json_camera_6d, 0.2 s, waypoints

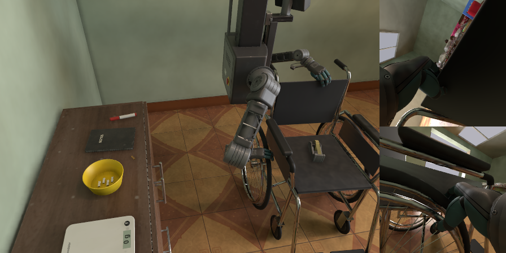R 442 176 1546, 70 39 59, 70 -27 -65, 56, tips 16 9 124, 21 84 125, 4 76 125, -13 85 121. L 773 -245 1543, 54 82 20, -8 -18 98, 8, tips 11 -33 123, 21 -53 125, 5 -58 124, -12 -64 121. Base. Camera 1609, -1 -79 -62
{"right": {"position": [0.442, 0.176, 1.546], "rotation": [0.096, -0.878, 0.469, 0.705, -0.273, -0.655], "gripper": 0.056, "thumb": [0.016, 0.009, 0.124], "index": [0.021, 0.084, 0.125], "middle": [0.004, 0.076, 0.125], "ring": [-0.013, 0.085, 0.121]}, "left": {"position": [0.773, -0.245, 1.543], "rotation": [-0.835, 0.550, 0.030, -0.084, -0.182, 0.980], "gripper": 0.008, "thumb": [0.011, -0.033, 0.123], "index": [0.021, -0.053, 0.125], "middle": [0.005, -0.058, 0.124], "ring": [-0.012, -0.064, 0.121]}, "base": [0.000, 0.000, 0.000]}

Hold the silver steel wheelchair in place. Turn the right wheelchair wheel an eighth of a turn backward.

{"right": {"position": [0.439, 0.178, 1.545], "rotation": [0.099, -0.878, 0.468, 0.707, -0.269, -0.654], "gripper": 0.041, "thumb": [0.015, 0.027, 0.122], "index": [0.021, 0.077, 0.125], "middle": [0.004, 0.070, 0.124], "ring": [-0.013, 0.082, 0.121]}, "left": {"position": [0.770, -0.244, 1.544], "rotation": [-0.836, 0.548, 0.025, -0.086, -0.176, 0.981], "gripper": 0.000, "thumb": [0.014, -0.047, 0.119], "index": [0.020, -0.043, 0.121], "middle": [0.005, -0.053, 0.122], "ring": [-0.012, -0.061, 0.120]}, "base": [0.000, 0.000, -0.001]}
